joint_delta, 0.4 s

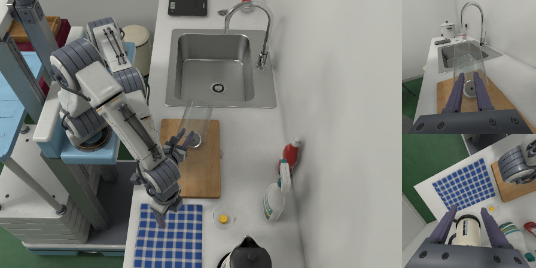R joints 44 17 113 0 50 -14, 549 -449 1192, 0 0 -100, 50 87 0, 58. L joints -65 74 67 -43 100 -27, 585 -89 1070, 33 89 -32, 94 -35 0, 22. Torso joints 892. Camera 634 -798 2110, 0 56 -83, 100 1 1

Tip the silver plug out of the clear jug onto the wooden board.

R500500500500500500500 L520475566481477516478
